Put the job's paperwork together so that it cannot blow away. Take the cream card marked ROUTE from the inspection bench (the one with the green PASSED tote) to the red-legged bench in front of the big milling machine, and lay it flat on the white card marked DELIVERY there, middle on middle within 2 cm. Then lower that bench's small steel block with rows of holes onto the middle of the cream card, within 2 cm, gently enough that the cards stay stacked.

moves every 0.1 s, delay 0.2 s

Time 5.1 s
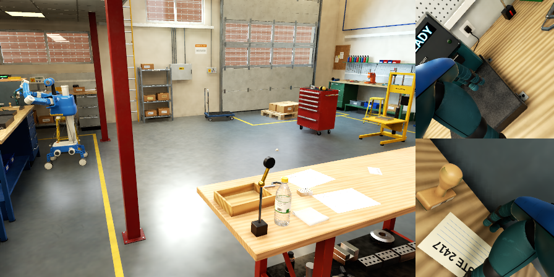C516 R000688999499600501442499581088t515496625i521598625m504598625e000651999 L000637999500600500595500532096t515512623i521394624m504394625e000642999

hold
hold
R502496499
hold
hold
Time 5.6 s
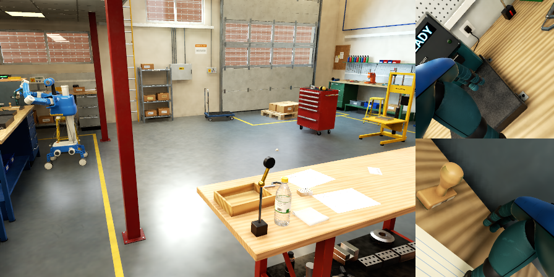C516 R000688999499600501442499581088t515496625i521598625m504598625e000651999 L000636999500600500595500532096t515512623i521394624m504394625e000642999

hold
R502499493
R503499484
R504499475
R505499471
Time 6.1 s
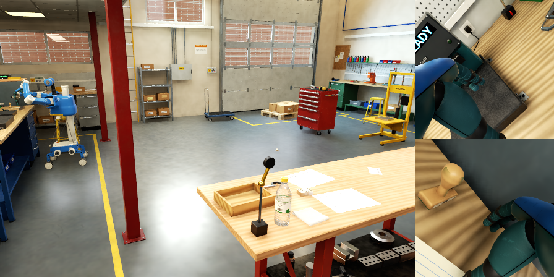C516 R000688999499600501442499581088t515496625i521598625m504598625e000651999 L000636999500600500595500532096t515512623i521394624m504394625e000642999

R505500471
R504500473500499500500
R503499478
R503499482
R503499489
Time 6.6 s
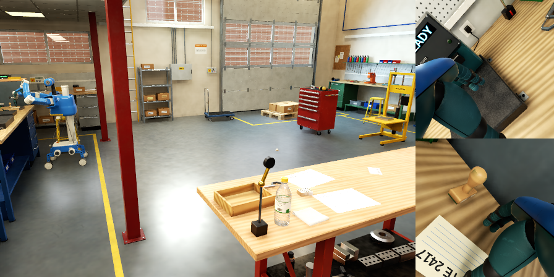C516 R000688999499600501441499581088t515496625i521598625m504598625e000652999 L000637999500600500595500532096t515512623i521394624m504394625e000642999

R502499495
hold
hold
hold
hold
hold
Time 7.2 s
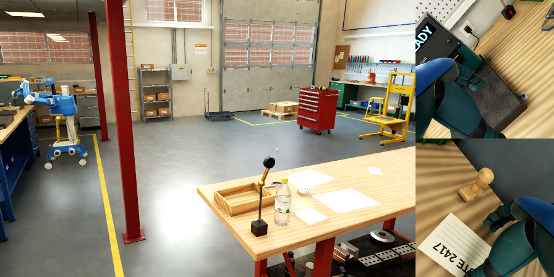C516 R000688999499600501441499581088t515496625i521598625m504598625e000652999 L000636999500600500595500532096t515512623i521394624m504394625e000642999

R501499501
hold
R501499501
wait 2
R501501501
R500507501
R500511501
R500512500
R501509500
R501507500
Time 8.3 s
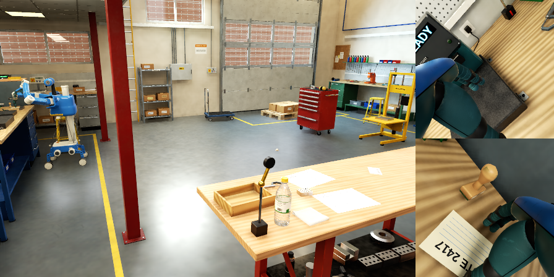C516 R000692999499600501441499581088t515496625i521598625m504598625e000653999 L000636999500600500595500532096t515512623i521394624m504394625e000642999

R501506501
R501505501
R501503501
Rt500499500
hold
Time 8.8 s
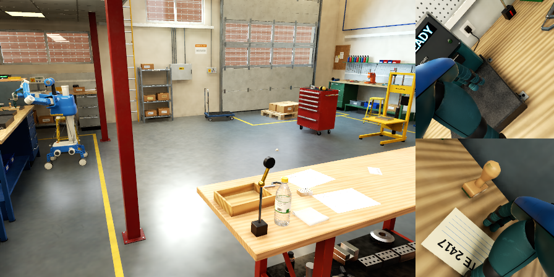C516 R000693999499600501441499581088t515496625i521598625m505599625e000654999 L000636999500600500595500532096t515512623i521394624m504394625e000642999

Rt499499500
Rm499499501
Rt499499499
hold
Rt500504499i500493500m499493500
R501502501t500513500i500487500m500488500
Rt500515500i500487500m500488500
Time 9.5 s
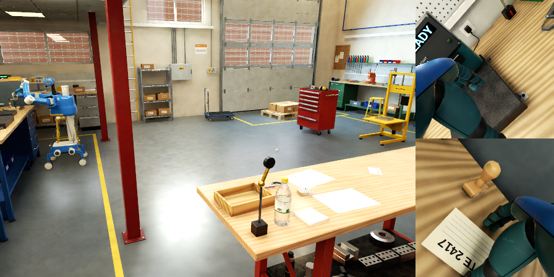C516 R000693999499600501441498581089t515495624i521598625m504599625e000654999 L000636999500600500595500532096t515512623i521394624m504394625e000642999

Rt500515501i500487500m500488500
Rt500514500i500488500m500488500
R500502502t500501500i500495500m500488500
R500502501i500495500m500493500
Rt500501500i500499500m500501500
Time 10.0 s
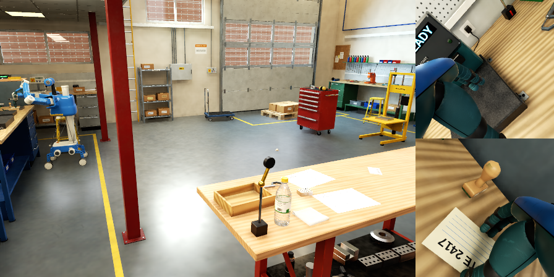C516 R000693999499600501441499581060t515508624i521581625m504584625e000654999 L000636999500600500595500532096t515512623i521394624m504394625e000642999

Rt500508500i500498500m500501500
Rt500512500i500495500m500499500
R500501501t501514500i500493500m500497500
R500501501i500493499
hold
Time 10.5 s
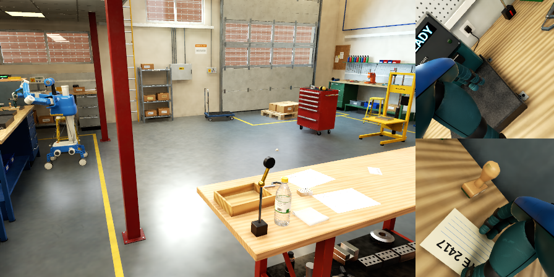C516 R000693999499600501441499581057t515508624i521579626m504582625e000654999 L000636999500600500595500532096t515512623i521394624m504394625e000642999

hold
R500496501 L502500498500501500500
R500489501 L504500496500502500500e513498496
R501478500 L508501492500503500500e520497494
R502468500 L511501490500503500500e526498492
R504459499e501478493 L514502486500504500500e532499491
R506455495501498500500e504467493 L515504483500506500500e539497493
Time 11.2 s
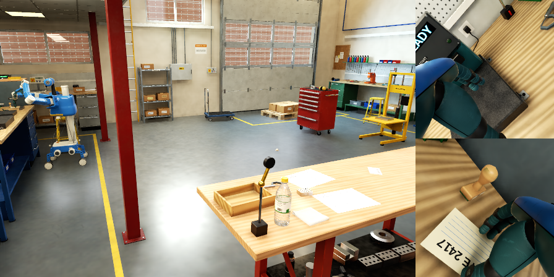C516 R000689999499600501441499581057t515509625i521579625m504582625e000652999 L000637999500600500595500530096t515512623i521394624m504394625e000641999

R513453487501494500500e508459495 L517505479500507500500e548496493
R522454478500490500500e511457497 L520505476500508500500e556495496
R532465469500486500500e511466501 L524505474500508500500e560494501
R538477463500482500500e510473502 L525506472500509500500
R540489460500481500500e508480502 L525507472500510500500
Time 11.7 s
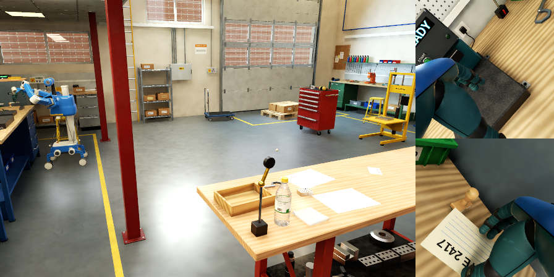C516 R000669999499600502436498576057t515509625i521579625m504582625e000636999 L000640999501600500598499520096t515512623i521394624m504394625e000639999

R540494460499481500500 L524507472500510500500e577462535
R540497459499481499500 L525506472500510500500e565461541
R540497460500480499500 L525505470500510501500e548474536
R541497458500480499500 L525506469500510501500e534488526
R541497457500480499500 L525507469500510501500
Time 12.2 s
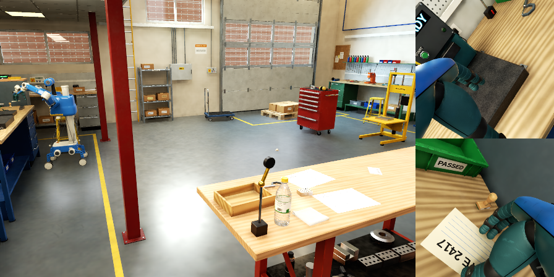C516 R000663999498600501415498553057t515509625i521579625m504582625e000627999 L000644999501600500600499504096t515512623i521394624m504394625e000627999

R541496457499480499500 L525507470500510500500
R541496458500480500500 L525507471500510500500
R541496459500480500500 L524507473499509499500
R541497458499480499500 L523506474499509499500
R540496460499481499500 L521506476499508500500
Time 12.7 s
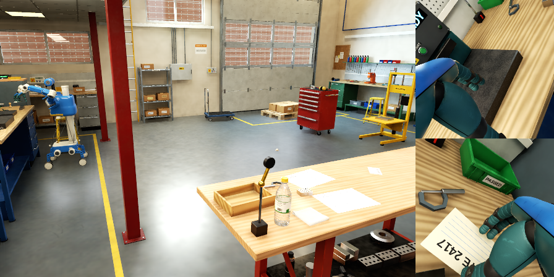C516 R000662999498600501402498522057t515509625i521579625m504582626e000624999 L000647999500600501599501487096t515512623i521394624m504394625e000624999

R539497462500482499500 L519505477500508500500
R536497464500483500500 L518504480500507500500
R533497467499484500500 L517504481500507499500
R529497471499486500500 L515504483499506499500
R526497475500487500500 L513503485499505500500
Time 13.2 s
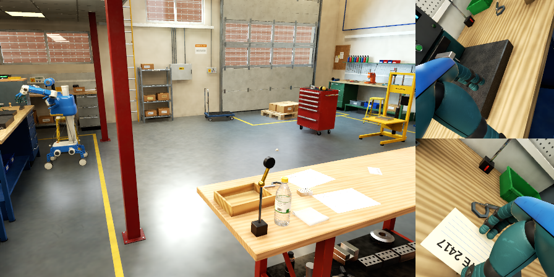C516 R000661999499600501400499490057t515509625i521579625m504582626e000622999 L000651999499600500596501473096t515512623i521394624m504394625e000626999

R522497479500489500500 L512502488500505500500
R519497482499491499500 L511501490500504500500
R512498490499494499500 L507500494
L503499498
R501499501
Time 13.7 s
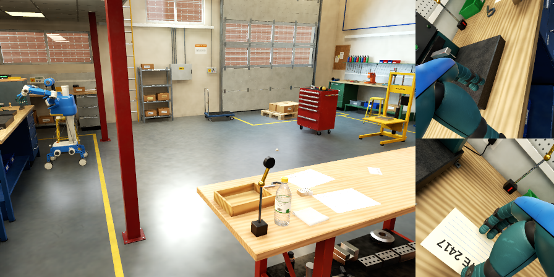C516 R000660999499600500405499469057t515509625i521579625m504582626e000622999 L000653999499600500593501464096t515512623i521394624m504394625e000627999

hold
hold
L501499501
L501499501500501500500
L502498502
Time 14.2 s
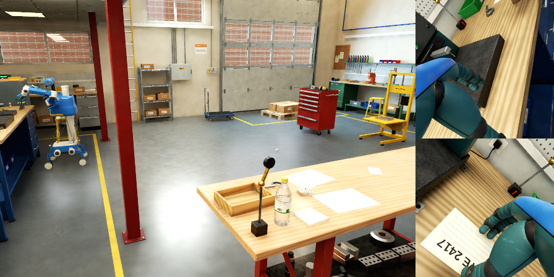C516 R000660999499600500405499467057t515509625i521579625m504582626e000622999 L000653999500600500593500464096t515512623i521394624m504394625e000627999

L502497502
hold
hold
hold
hold
B499503501
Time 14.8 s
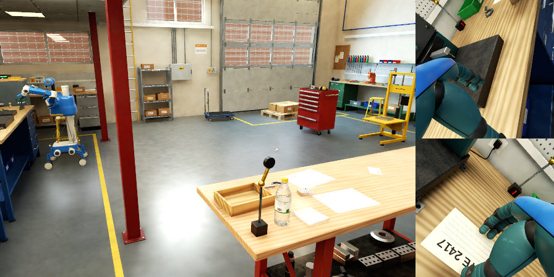C516 R000660999499600500405499468057t515509625i521579625m504582626e000622999 L000653999500600500593500464096t515512623i521394624m504394625e000627999

B498506503
B497510504
B497513505
B496516506
B495519507
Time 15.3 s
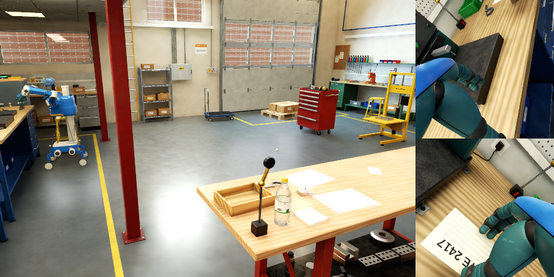C516 R000660999499600500406499467057t515509625i521579625m504582626e000622999 L000653999500600500593500464096t515512623i521394624m504394625e000627999

B493523508
B492526510
B492529511
B491532512
B490535513
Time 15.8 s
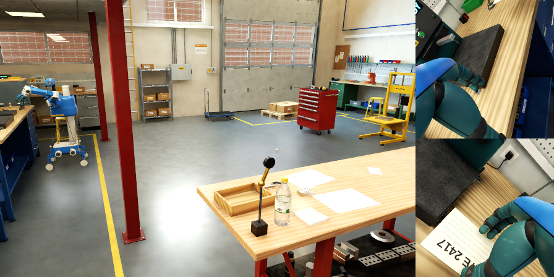C516 R000660999499600500407499464057t515509625i521579625m504582626e000622999 L000653999500600500595500467096t515512623i521394624m504394625e000627999

B488538515
B488542516
B487545516
B486547517
B485549519
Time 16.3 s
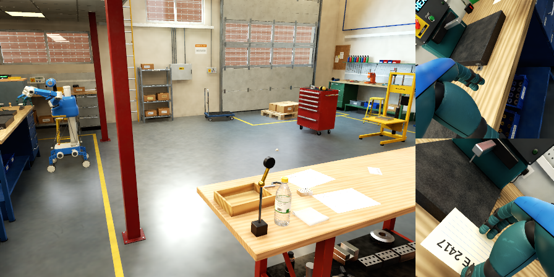C516 R000660999499600500409499459057t515509625i521579625m504582626e000622999 L000653999500600500596500472096t515512623i521394624m504394625e000627999

B485552520
B484555521
B483557522
B482559522
B482561523
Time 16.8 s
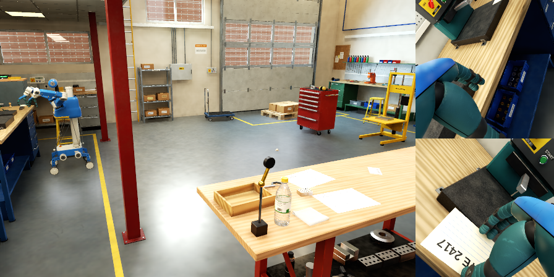C516 R000660999499600500412499453057t515509625i521579625m504582626e000622999 L000653999500600500598500479096t515512623i521394624m504394625e021627999

B481563524
B481565525
B480566525
B479569525
B479569526
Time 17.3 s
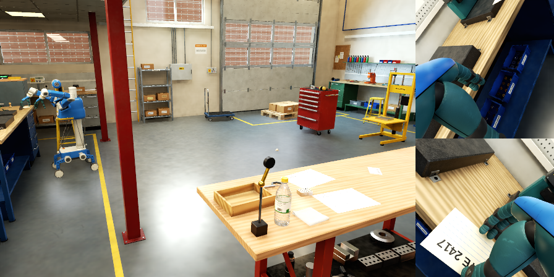C516 R000660999499600500416499445057t515509625i521579625m504582626e000622999 L000653999500600500599500488096t515512623i521394624m504394625e054627999

B479571527
B479571527
B478573527
B477573528
B477575529
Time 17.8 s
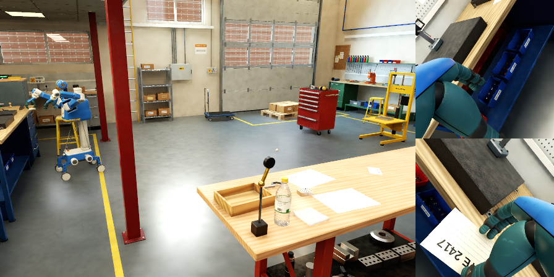C516 R000660999499600500422499437057t515509625i521579625m504582626e000622999 L029653999500600500600500497096t515512623i521394624m504394625e094627999

B477575528
B477576528
B477576529
B477576529
B477575529
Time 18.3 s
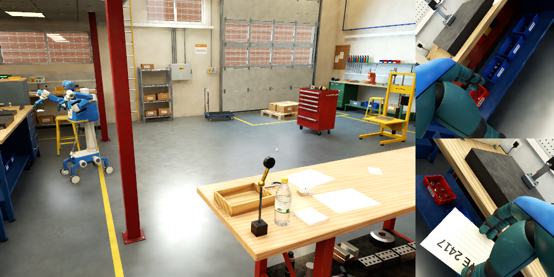C516 R000660999499600500429499430057t515509625i521579625m504582626e000622999 L079653999500600500600500508096t515512623i521394624m504394625e137627999

B477576529
B477576529
B477576528
B477574528
B477574528
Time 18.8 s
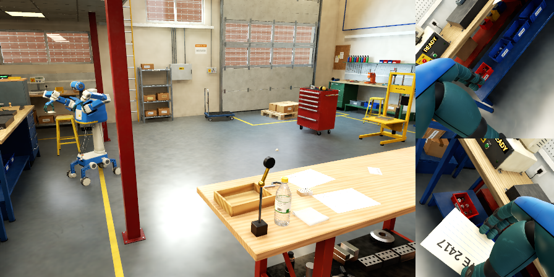C516 R021660999499600500437499422057t515509625i521579625m504582626e000622999 L132653999500600500598500518096t515512623i521394624m504394625e183627999

B478573528
B478572527
B479570527
B479569526
B480568526
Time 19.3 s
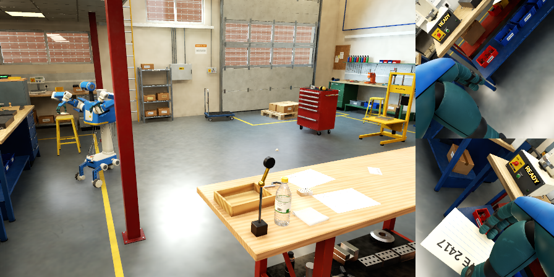C516 R075660999499600500446499416057t515509625i521579625m504582626e022622999 L190653999500600500596500529096t515512623i521394624m504394625e236627999

B480567525
B481565524
B481564524
B482560523
B482559522
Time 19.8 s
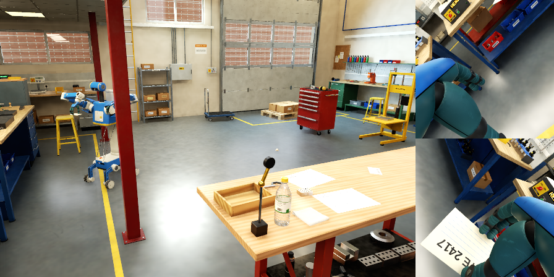C516 R116660999500600500453499412057t515509625i521579625m504582626e054622999 L233653999500600500593500537096t515512623i521394624m504394625e269627999

B483557522
B484554521
B484552520
B485549518
B487546517
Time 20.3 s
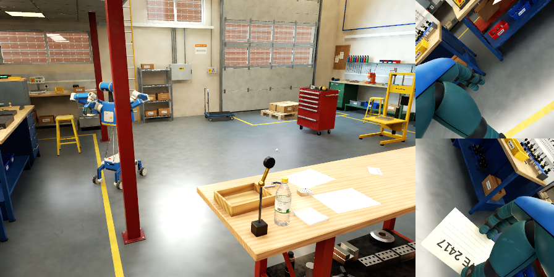C516 R156660999499600499460499408057t515509625i521579625m504582626e089622999 L275653999500600500590500544096t515512623i521394624m504394625e305627999

B487544517
B488541516
B489538514
B490535513
B490533512
